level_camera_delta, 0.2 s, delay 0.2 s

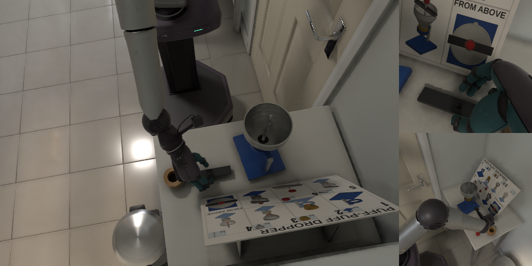R -30 908 264, 46 88 8, 16 0 -99, 37, tips 15 22 124, 23 73 125, 6 74 125, -10 40 66, -21 39 59. Base. Camera 1790, -5 92 40, 100 6 0

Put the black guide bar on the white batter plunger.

R503514500500500500488t500506500i500493500m500494500r500500500l500500500
